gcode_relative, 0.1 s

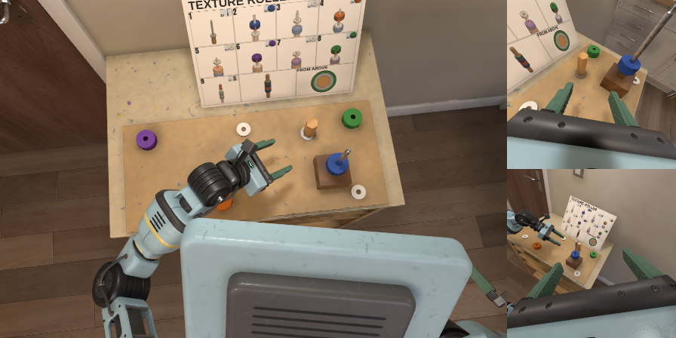R 238 -360 406, 90 15 -42, 33 -85 41, 110. L 536 -129 116, 18 -82 -54, -98 -22 -1, 66. Base. Camera 312 7 1030, 23 -7 -97, -33 -95 0

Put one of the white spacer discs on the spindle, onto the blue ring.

T2 G91 G1 X17.3 Y17.6 Z-5.4 A-0.1 B-0.2 C3.1 S65.8
